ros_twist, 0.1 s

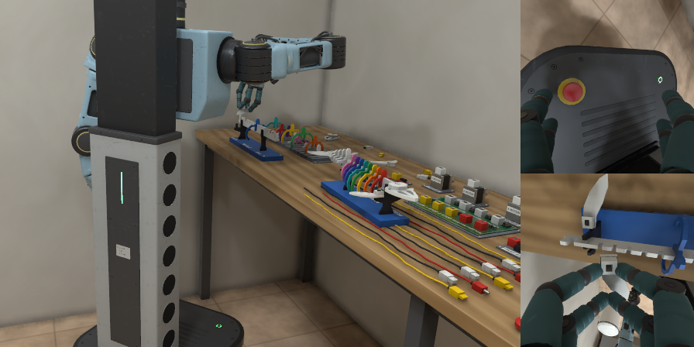R 462 -9 907, 1 32 -95, -59 -76 -26, 11, tips 18 -12 130, 19 16 131, -19 7 131, -19 -4 130. L 126 108 345, 19 -50 -85, -5 -87 50, 112, tips 19 66 131, 19 -66 131, -19 -66 131, -19 66 131. Base. Camera -1116 -833 1173, 87 41 -27, 44 -90 5

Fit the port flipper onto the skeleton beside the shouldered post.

right_twist: {linear: {x: 0.011, y: 0.088, z: -0.114}, angular: {x: 0.10, y: -0.07, z: -0.10}}
right_gripper: {position: 0.000}
right_thumb: {thumb_x: 0.000, thumb_y: 0.000, thumb_z: 0.000}
right_index: {index_x: 0.000, index_y: 0.000, index_z: 0.000}
right_middle: {middle_x: 0.000, middle_y: 0.000, middle_z: 0.000}
right_ring: {ring_x: 0.000, ring_y: 0.000, ring_z: 0.000}
left_twist: {linear: {x: 0.000, y: 0.000, z: 0.000}, angular: {x: 0.00, y: 0.00, z: 0.00}}
left_gripper: {position: 0.112}
left_thumb: {thumb_x: 0.000, thumb_y: 0.000, thumb_z: 0.000}
left_index: {index_x: 0.000, index_y: 0.000, index_z: 0.000}
left_middle: {middle_x: 0.000, middle_y: 0.000, middle_z: 0.000}
left_ring: {ring_x: 0.000, ring_y: 0.000, ring_z: 0.000}
cmd_vel: {linear: {x: 0.000, y: 0.000}, angular: {z: 0.00}}
